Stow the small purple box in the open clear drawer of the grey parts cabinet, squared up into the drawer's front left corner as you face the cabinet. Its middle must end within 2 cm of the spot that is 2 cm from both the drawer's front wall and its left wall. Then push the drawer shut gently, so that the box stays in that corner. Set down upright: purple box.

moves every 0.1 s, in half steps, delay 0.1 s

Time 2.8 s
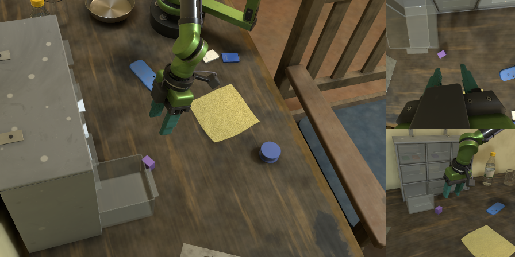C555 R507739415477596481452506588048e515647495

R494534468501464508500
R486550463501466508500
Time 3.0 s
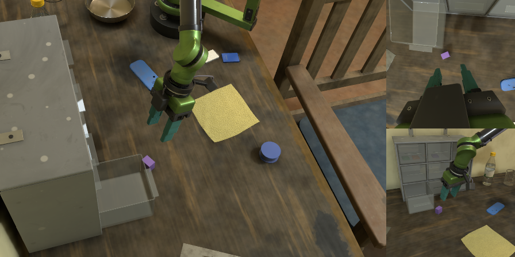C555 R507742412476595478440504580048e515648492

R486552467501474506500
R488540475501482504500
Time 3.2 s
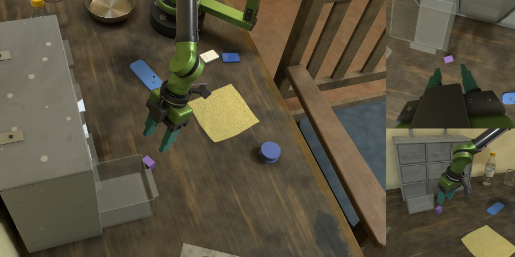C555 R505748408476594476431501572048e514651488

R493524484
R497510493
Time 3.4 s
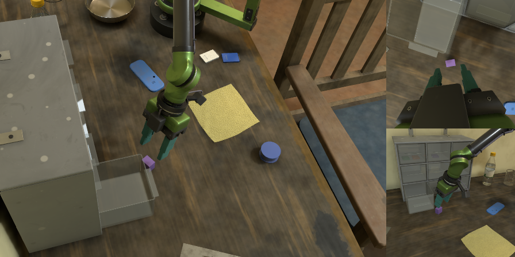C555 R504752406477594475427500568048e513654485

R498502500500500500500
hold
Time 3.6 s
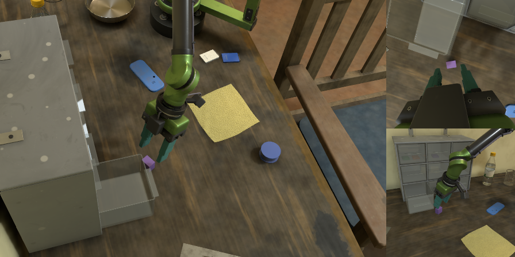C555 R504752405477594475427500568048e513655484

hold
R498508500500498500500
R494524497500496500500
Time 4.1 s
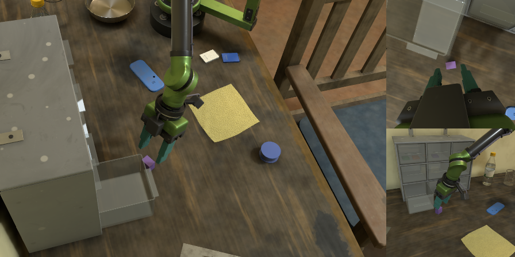C555 R503755405477594475426500567048e512656483

R492534490
R492528490
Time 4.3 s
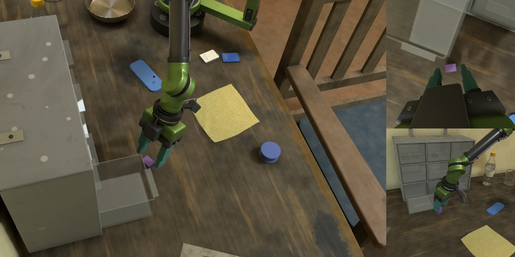C555 R502759404478594475425500566048e512658481

R495520495
hold
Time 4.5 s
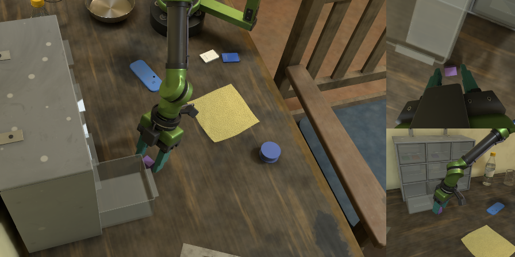C555 R501762403478594475425500566048e511660479

hold
R500498500500500500460
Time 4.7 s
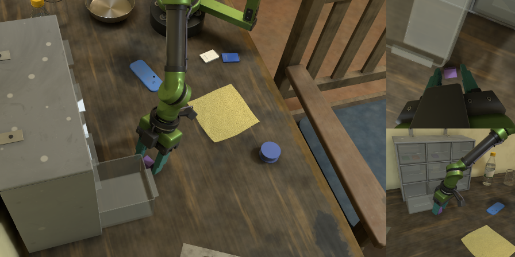C555 R501763403478594475425500566048e511661478

R500500500500500500460
R500500500500500500460
hold
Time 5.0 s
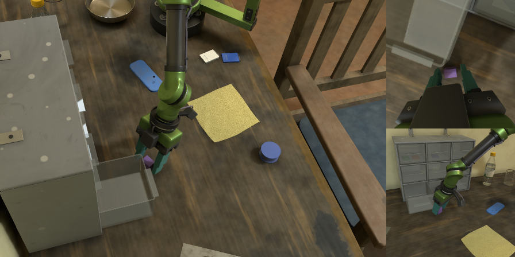C555 R501763403478594474425500566047e511661478

R500500500500500500468
hold
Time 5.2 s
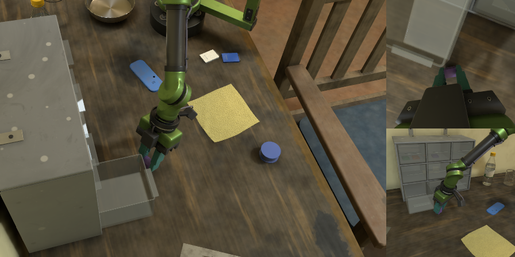C555 R501763403477594475425500566027e511661478

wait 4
R500478500500498500500
R502454498500496500500
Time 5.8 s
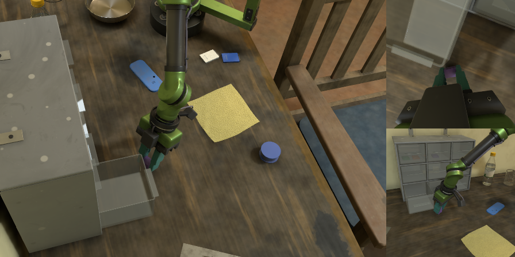C555 R501763403477594475425500566026e511661478

R502430498500486500500
R500412498500474500500
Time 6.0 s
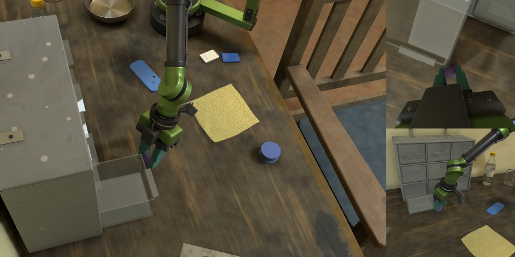C555 R501758403478594474424500565026e511659480

R501408496500466500500
R500414490500462500500
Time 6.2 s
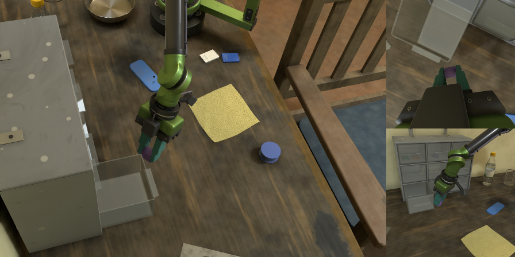C555 R501749403480594472418500557026e509654485

R497436481500462500500
R491458472500462500500
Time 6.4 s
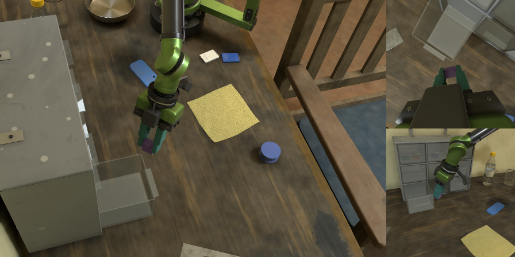C555 R501739402484594469411500545026e507651489

R487482461500462500500
R484498454500462500500
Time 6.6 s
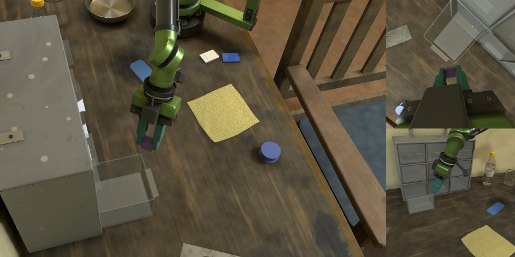C555 R500734399489594467405500531026e504652490

R484504452500462500500
R484506452500462500500
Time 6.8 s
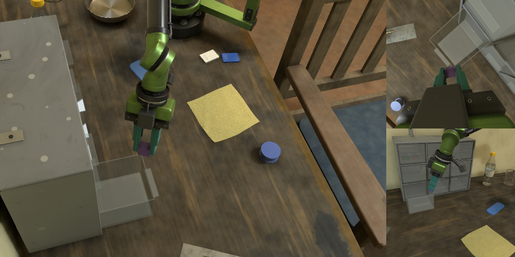C555 R499734394494594467402500517026e500655487

R482506452500462500500
R484504452498462500500
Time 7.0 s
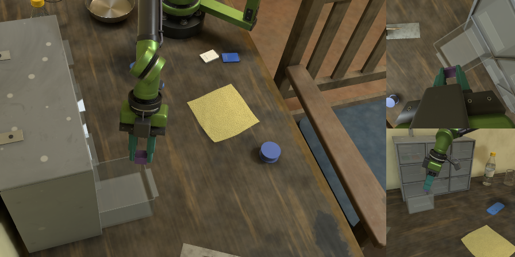C555 R497734389499594466400500503026e497660483

R484504454498464500500
R486504457500468500500
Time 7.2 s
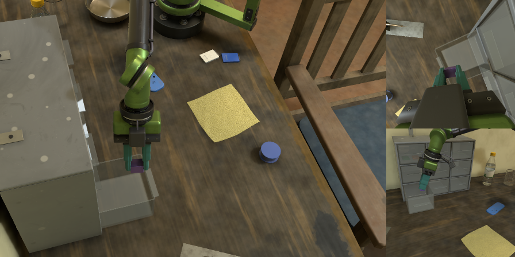C555 R495735383504594466401500489026e494665479

R490504468500476500500
R493502480498484500500
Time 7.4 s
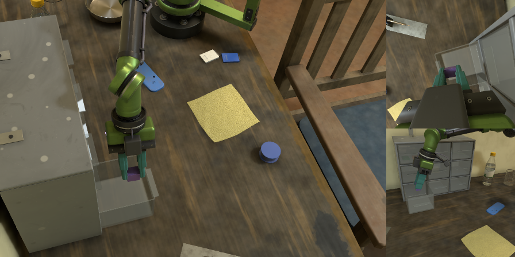C555 R493735379508594467403500477026e493672475

R496500491
R498500498500498500500
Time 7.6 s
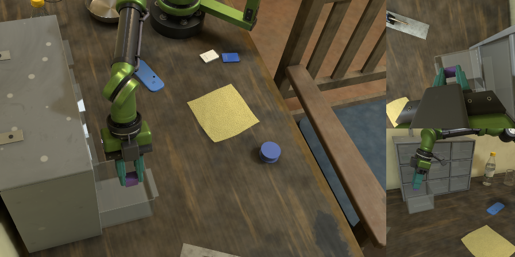C555 R493735376510594467405500470026e493675472

hold
hold
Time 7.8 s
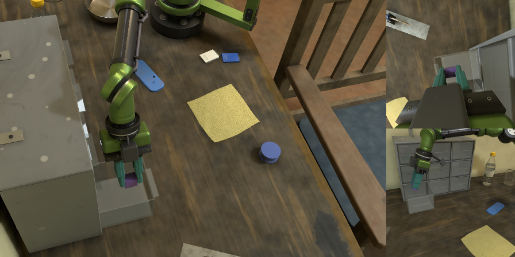C555 R492735376511594467405500469026e492676472

R503516496
R503532494
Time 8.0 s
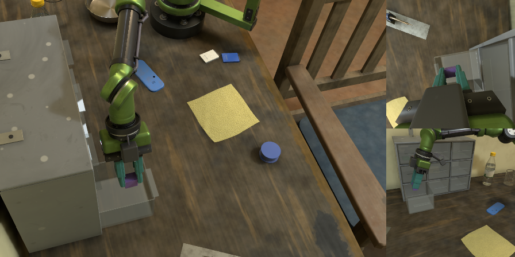C555 R493736376511594467405500469026e492676472

R505552493
R508564491
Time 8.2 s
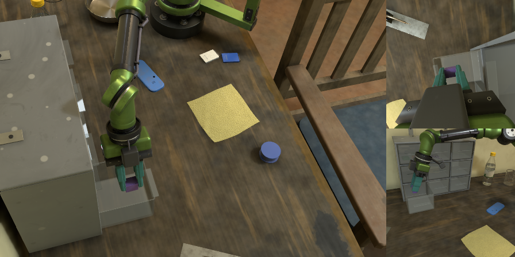C555 R493740375511594467405500469026e492677471

R508568489
R508564489e494536487
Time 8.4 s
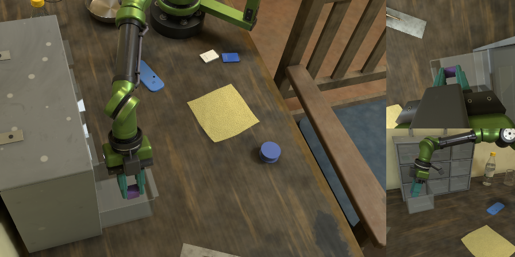C555 R494748374511594468405500469026e492680470

R508550489
R506536489
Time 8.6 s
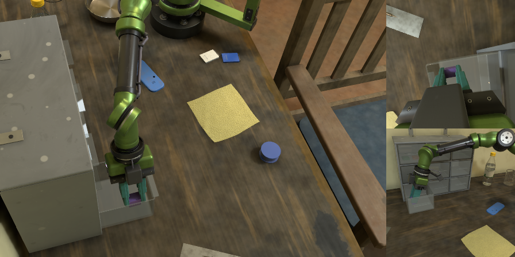C555 R495755373511594468405501469026e492684468

R503528492
R501522496500500502510
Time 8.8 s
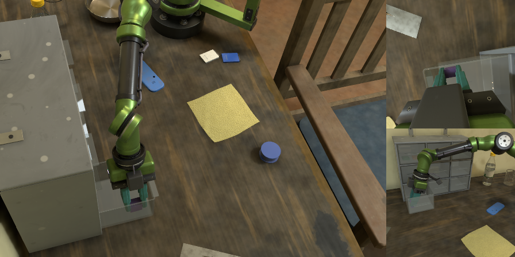C555 R496758372511594468405500469026e492687467

R500510498500500500506
R502504500500500500500
